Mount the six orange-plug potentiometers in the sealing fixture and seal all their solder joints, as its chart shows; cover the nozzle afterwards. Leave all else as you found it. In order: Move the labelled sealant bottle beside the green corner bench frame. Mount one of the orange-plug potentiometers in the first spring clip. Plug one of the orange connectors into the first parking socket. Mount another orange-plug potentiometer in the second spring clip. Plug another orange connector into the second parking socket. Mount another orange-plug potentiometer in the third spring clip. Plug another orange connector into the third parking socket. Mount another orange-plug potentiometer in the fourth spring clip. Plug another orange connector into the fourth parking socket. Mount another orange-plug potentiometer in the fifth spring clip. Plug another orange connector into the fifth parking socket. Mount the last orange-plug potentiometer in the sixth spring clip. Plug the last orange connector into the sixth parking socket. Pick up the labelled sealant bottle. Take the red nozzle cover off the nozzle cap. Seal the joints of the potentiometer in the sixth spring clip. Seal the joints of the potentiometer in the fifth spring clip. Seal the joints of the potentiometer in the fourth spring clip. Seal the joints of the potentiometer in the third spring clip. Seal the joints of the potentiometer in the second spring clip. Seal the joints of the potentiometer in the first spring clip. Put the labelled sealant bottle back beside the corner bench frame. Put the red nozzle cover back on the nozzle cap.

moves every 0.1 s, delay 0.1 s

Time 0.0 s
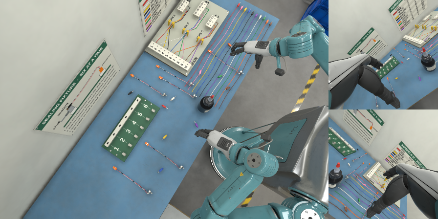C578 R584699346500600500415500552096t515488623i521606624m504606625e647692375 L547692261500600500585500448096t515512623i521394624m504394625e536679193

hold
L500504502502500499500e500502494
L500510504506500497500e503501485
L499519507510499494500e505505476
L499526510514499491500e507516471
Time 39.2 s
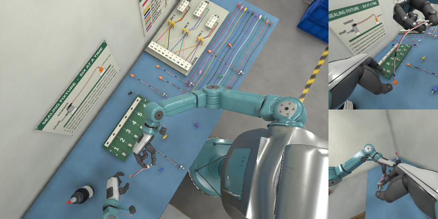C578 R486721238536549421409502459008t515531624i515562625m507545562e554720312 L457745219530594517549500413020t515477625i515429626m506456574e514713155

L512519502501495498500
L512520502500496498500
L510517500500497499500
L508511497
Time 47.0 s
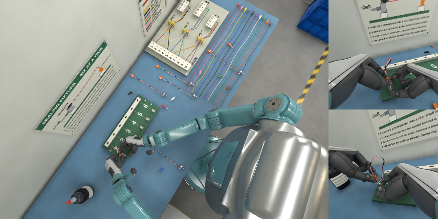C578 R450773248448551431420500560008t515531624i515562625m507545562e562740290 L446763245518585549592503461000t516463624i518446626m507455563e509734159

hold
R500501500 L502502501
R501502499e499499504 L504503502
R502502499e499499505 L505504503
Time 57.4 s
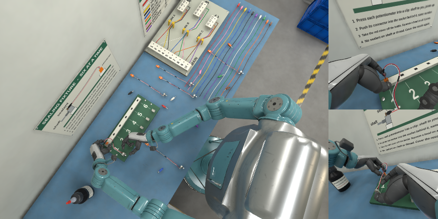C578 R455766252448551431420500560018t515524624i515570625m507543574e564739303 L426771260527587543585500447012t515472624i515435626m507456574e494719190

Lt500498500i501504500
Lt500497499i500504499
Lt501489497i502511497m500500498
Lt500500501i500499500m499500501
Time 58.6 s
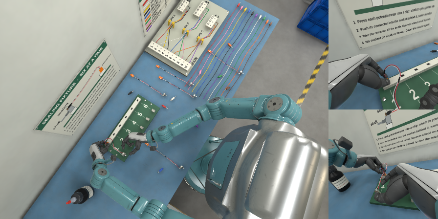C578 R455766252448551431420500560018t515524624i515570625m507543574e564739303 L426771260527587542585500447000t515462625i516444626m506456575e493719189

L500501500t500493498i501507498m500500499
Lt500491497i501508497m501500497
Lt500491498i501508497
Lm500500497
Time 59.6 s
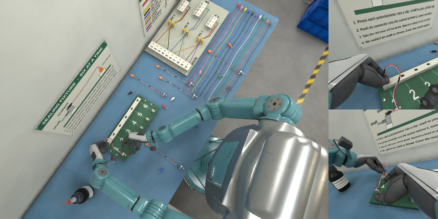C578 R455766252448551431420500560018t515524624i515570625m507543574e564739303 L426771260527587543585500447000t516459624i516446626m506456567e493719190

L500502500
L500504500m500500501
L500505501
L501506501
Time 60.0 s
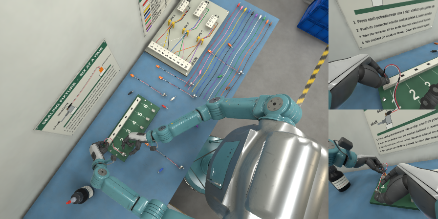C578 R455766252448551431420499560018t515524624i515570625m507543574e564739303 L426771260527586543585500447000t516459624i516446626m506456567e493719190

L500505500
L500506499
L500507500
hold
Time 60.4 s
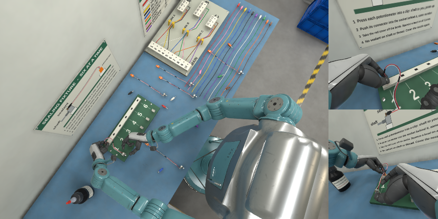C578 R455766252448551431420499560018t515524624i515570625m507543574e564739303 L425771260526586543585501447000t516459624i516446626m506456567e493719190

L501507500
hold
hold
L501505499t500494498
L501502499t499499499i500503499m500500502
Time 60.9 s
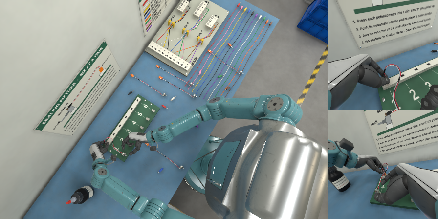C578 R455766252448551431420499560018t515524624i515570625m507543574e564739303 L425771260526586543585501447000t516459624i516446626m506456567e493719190

L500499499t499508500i499494500m500501505
R500499501 L498494497t499513500i499488500m500500506
R504493506 L496483494t500513500i499487499m500500502
R509486511 L494472491t500508500i499492500m500500502
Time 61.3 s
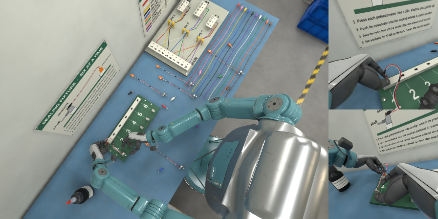C578 R455766253448551431420500560018t515524624i515570625m507543574e564739303 L425771260527587542585500447002t515466624i516441626m506457572e493719189

R513480517 L493462490t500503500
R515479520 L493456490
R512484516 L495464493
R508490510 L498478496
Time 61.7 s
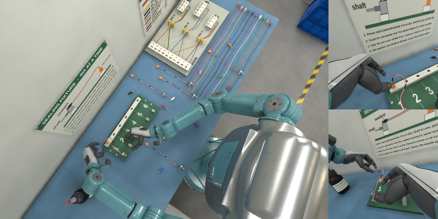C578 R460758260448551431420499560018t515524624i515570625m507543574e569739313 L422754255526587542585500447014t515473624i515433626m506457574e490716183

R504496505 L499490498500501500500
Re500497506
R500500500
hold
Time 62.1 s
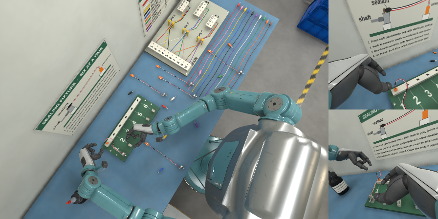C578 R462756262448551431420499560018t515524624i515570625m507543574e569738316 L422750255526587542584500446014t515473624i515433626m506457574e490715182

hold
B497501502
L500500500 B488503506
B476506513
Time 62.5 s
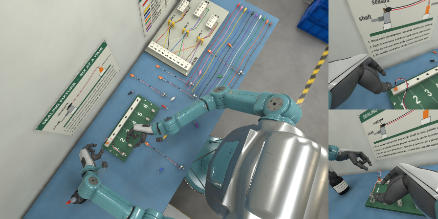C578 R462757260449551431419500559018t515524624i515570625m507543574e570738314 L423750252526587542585500447014t515473624i515433626m506457574e492715180

B463508519
B453510525
B445512528
B441513531
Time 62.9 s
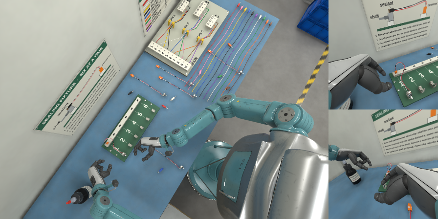C578 R477756239454551427415500553018t515524624i515570625m507543574e580738301 L438750228523587544588500453014t515473624i515433626m506457574e511715161

B439513532
B440513532
B444512530
B451511526
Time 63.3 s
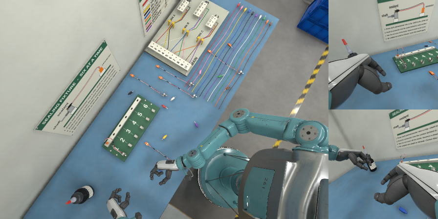C578 R498756212461551423411499545018t515524624i515570625m507543574e595738284 L461750197519587546592500462014t515473624i515433626m506457574e540715138

B460509521
B471507515
B483504509
hold
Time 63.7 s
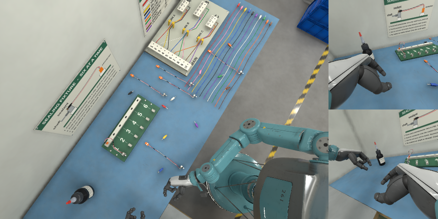C578 R511756198465551422409499541018t515524624i515570625m507543574e604738275 L474750183516587547594501467014t515473624i515433626m506457574e556715127

hold
hold
hold
hold
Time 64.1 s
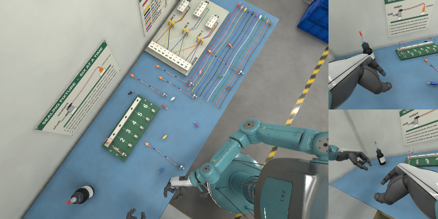C578 R510756199465551421409500541018t515524624i515570625m507543574e603738275 L473750183516587547594500466014t515473624i515433626m506457574e555715128

hold
hold
R502501503503500498500 L502498503500502500500
R504503507508501496500 L505496507499505501500
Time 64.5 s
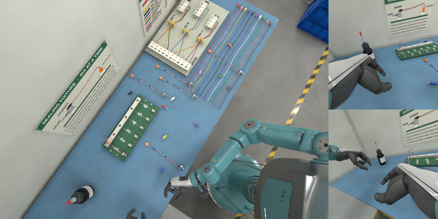C578 R511756199466553422409500540018t515524624i515570625m507543574e603738276 L474750183517587547594500466014t515473624i515433626m506457574e555715128

R506505512512502493500 L507493513498508502500
R508507515515502491500 L509492516498510502500
R509506517517502490500 L510491517498512501500
R509505517518503490500 L510491517498512501500
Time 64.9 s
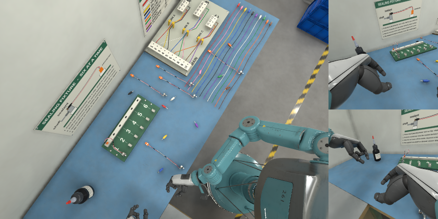C578 R514760206470571436410501543018t515524624i515570625m507543574e600734279 L477747189521588542588501453014t515473624i515433626m506457574e554713130

R508504516518503490500e486488503 L510491517498512502500
R508503516517502490500 L510491517498512502500
R508501517517502490500 L510490517498511501500
R508501516517502489500 L510490518498511501500
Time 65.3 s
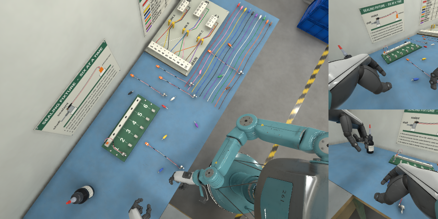C578 R517761214479588457412502547018t515524624i515570625m507543574e595730280 L482743196526590535579501439014t515473624i515433626m506457574e552710135

R508500515518502489500 L510491517498512502500
R508501515518503490500 L510492517498512502500
R508502515517503490500 L510491517498511502500
R508504516517502490500 L510491517498511502500
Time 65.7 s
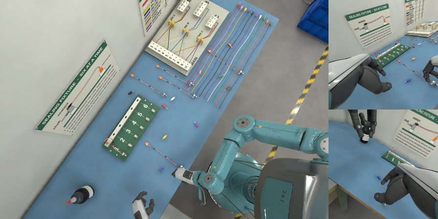C578 R521762221491598481414502551018t515524624i515570625m507543574e590726276 L486739203528592528568502426014t515473624i515433626m506457574e550706140

R507509516517502490500e489490491 L510490517498512501500
R507516516517503490500e490492490 L510491517498512501500
R507520514516503491500 L509492516498510501500
R507521512514502492500 L508494513498508501500
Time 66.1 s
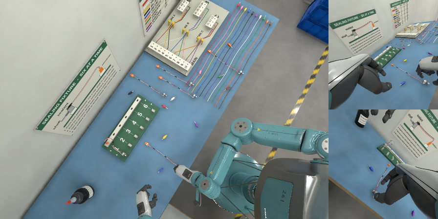C578 R524767228503600503416501554018t515524624i515570625m507543574e587723274 L490736209530593521556501417014t515473624i515433626m506457574e549702145

R504516509510501494500 L506494509499506501500
R502511506506500497500 L504496506500504501500
R501505502503500499500
L500500501500501500500
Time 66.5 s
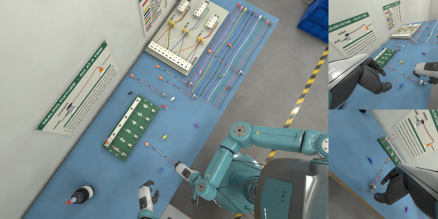C578 R526773232510598516417500555018t515524624i515570625m507543574e586723270 L492734213530594518549500413014t515473624i515433626m506457574e549699149

L500500500
hold
hold
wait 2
R499502499504501496500
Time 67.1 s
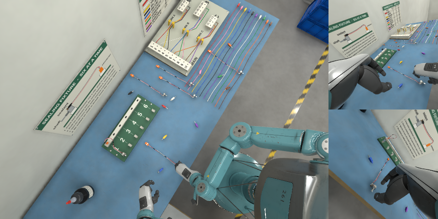C578 R526773232510598516417499556018t515524624i515570625m507543574e586723269 L492734213531594517549500413014t515473624i515433626m506457574e549699149

R498504497509502493500
R497506495513502491500
R496507495515502489500e485482463
R496507495515502488500e484476457
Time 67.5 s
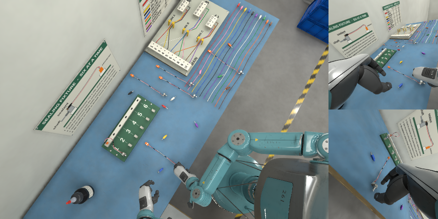C578 R526776231523592532418500558018t515524624i515570625m507543574e581719257 L492734213531594517549500413014t515473624i515433626m506457574e549699149

R496507496515503489500e491478451
R497509497511502493500
R498510498506501496500
R499510500
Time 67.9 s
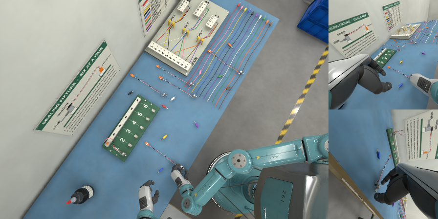C578 R525779230534582545420500560018t515524624i515570625m507543574e580713239 L492734212531594517549500413014t515473624i515433626m506457574e549699149

R500507500501500500500
hold
R500501500
hold
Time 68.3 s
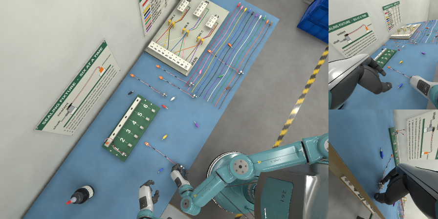C578 R525781230535582546420500560018t515524624i515570625m507543574e581714237 L492734213531594517549500413014t515473624i515433626m506457574e549699149

hold
hold
Rt500504500i500496500
hold
Rt500504500i500496500
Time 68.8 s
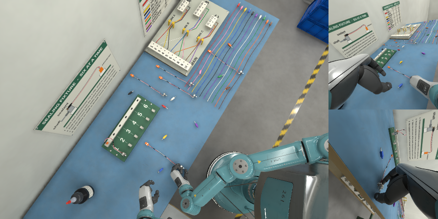C578 R525781230534582546420500560017t515524624i515569625m507543574e581714237 L492734213531594517549500413014t515473624i515433626m506457574e549699149

Rt500503500i500495500
Rt500503500
Rt500503500i501495500
Rt499500500i500499500
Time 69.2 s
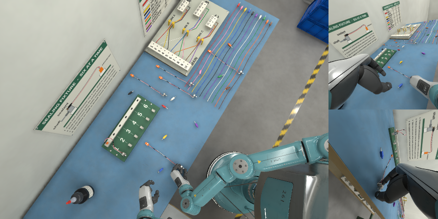C578 R525781230534582546420500560010t515528624i515564625m507543574e581714237 L492734213531594517549500413014t515473624i515433626m506457574e549699149

Rt500505499i501494498m500500499
Rt501511497i502489496m500500497
Rt501514496i502486496
Rt501509498i501492498m500500497
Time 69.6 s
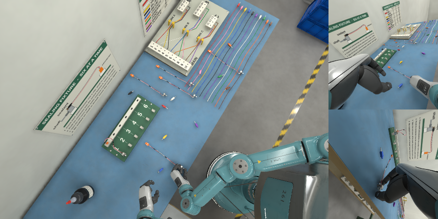C578 R525781230534582546420500560008t515529624i516562625m507543573e581714237 L492734213531594517549500413014t515473624i515433626m506457574e549699149

Rt501505499i500496499m500500497
R499496500m500500497
R498489501m500500497
R495481504497499500500m500500497 L500501500
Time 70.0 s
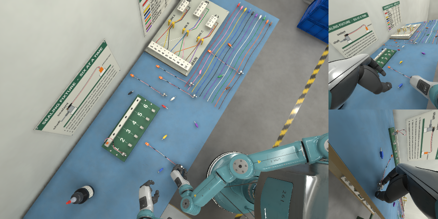C578 R525780230534582546420500560009t516529624i515562625m507543569e580713237 L492734213531594517549500413014t515473624i515433626m506457574e549699149

R492475508491496501500
R490472511486494502500i501494498m500500497e488488554 L500502501
R489473512483493502500t500507498i501493498e489480554 L500502501
R490476511483492501500t500509498i501492498m500501498e494480550 L500502500
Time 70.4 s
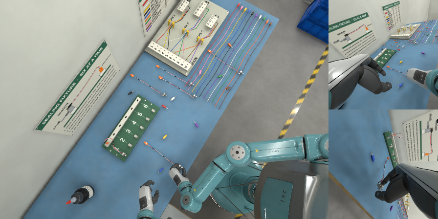C578 R521769233530588536416506555009t516529624i515562625m507543565e575708258 L492735213531594517549500413014t515473624i515433626m506457574e549699149

R490477511482492501500t501511497i502490497e499485545 L500502499
R489477511482492502500t501512497i502489497m499501498 L500502500
R489476511482492502500t501513496i502487496
R489477511482492502500t501510497i501489497 L500502500
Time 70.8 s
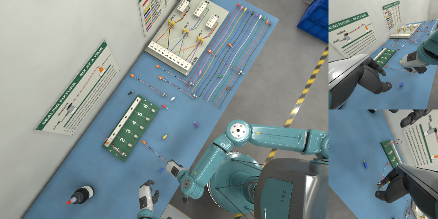C578 R516760236525596515410517541008t515530624i516562625m506545563e576703276 L492735213531594517549500413014t515473624i515433626m506457574e549699149

R488477511482493502500t501512497i501488496
R489478512482493502500t501507498i501492497 L500502500
R489478512482492502500t501504499i501495499 L500502500
R489478511482492503500m500500501
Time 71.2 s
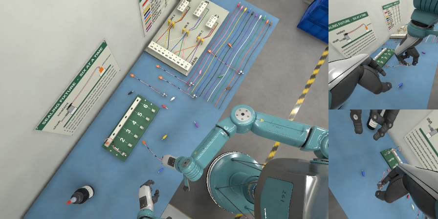C578 R512751240522597496407523528008t516530624i515562625m506545563e579702285 L492736213531594517549500413014t515473624i515433626m506457574e549699149

R489479510482492503500 L500502500
R492479508482492502500
R497480505482492502500t500506499i501493498m500500501 L500502500
R501481501483493502500
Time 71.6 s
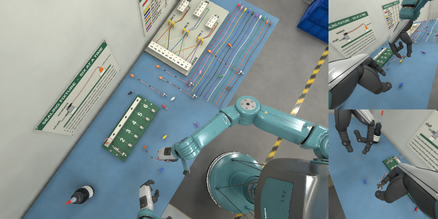C578 R508741243521593470403524508009t516530624i516563626m506545563e583701294 L492737213531594517549500413014t515473624i515433626m506457574e549700149

R506481497483493502500 L500502500
R509481494482492502500
R510482493482492502500t500507498 L500502500
R511482492482492502500t500508498i501491498 L500502500
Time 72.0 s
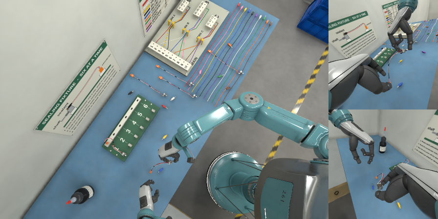C578 R510733241523584450403522491009t516529624i516563625m506544564e588704298 L492737213531594517549500413014t515473624i515433626m506457574e549700150

R511482491482492502500t500507498i500493498m500500499 L500502500
R511482491482492502500i501493498 L500502500
R511482492482492502500t501506499
R510483492483492502500m500500501 L500502500
